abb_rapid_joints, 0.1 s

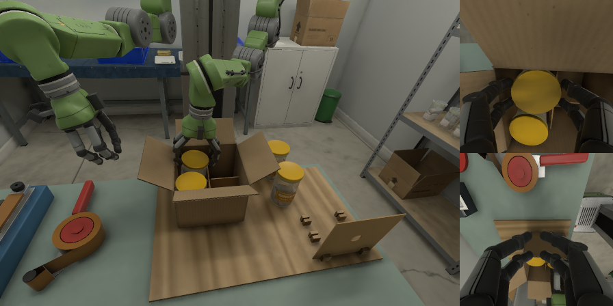R joints 22 5 81 18 150 130 -65, 558 -312 1027, 8 27 -96, -100 1 -8, 11, tips 19 -14 146, 18 14 147, -18 13 146, -18 -14 146. L joints -34 11 41 54 141 127 80, 486 -108 933, 0 -12 -99, 2 99 -12, 77, tips 19 47 147, 18 -46 147, -18 -45 146, -18 47 147. Torso joints 796. Base. Camera 997 -129 1365, -76 19 -62, 18 98 7
T_ROB_R: MoveAbsJ [21.7,4.6,80.8,17.7,149.7,130.4,-65.1], vmax, fine, tool0;
T_ROB_R: g_MoveTo 11.5;
T_ROB_R: Set_thumb [18.7,-13.7,146.3];
T_ROB_R: Set_index [18.4,13.8,146.7];
T_ROB_R: Set_middle [-18.4,13.4,146.5];
T_ROB_R: Set_ring [-18.4,-13.8,146.2];
T_ROB_L: MoveAbsJ [-34.3,10.7,40.5,53.9,140.8,126.6,79.7], vmax, fine, tool0;
T_ROB_L: g_MoveTo 76.7;
T_ROB_L: Set_thumb [18.9,47.1,146.5];
T_ROB_L: Set_index [18.4,-45.6,146.8];
T_ROB_L: Set_middle [-18.4,-45.2,146.4];
T_ROB_L: Set_ring [-18.4,47.1,146.7];
Set_torso [795.7];
Set_base [0.0,0.0,0.0];

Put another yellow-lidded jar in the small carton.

T_ROB_R: g_MoveTo 11.9;
T_ROB_R: Set_thumb [18.7,-13.8,146.3];
T_ROB_R: Set_index [18.4,14.1,146.8];
T_ROB_R: Set_middle [-18.4,14.4,146.2];
T_ROB_R: Set_ring [-18.4,-14.2,146.3];
T_ROB_L: MoveAbsJ [-34.3,10.7,41.0,53.8,140.4,127.3,79.3], vmax, fine, tool0;
T_ROB_L: g_MoveTo 77.0;
T_ROB_L: Set_thumb [18.9,46.8,146.5];
T_ROB_L: Set_index [18.4,-46.4,146.7];
T_ROB_L: Set_middle [-18.4,-45.7,146.3];
T_ROB_L: Set_ring [-18.4,47.4,146.7];
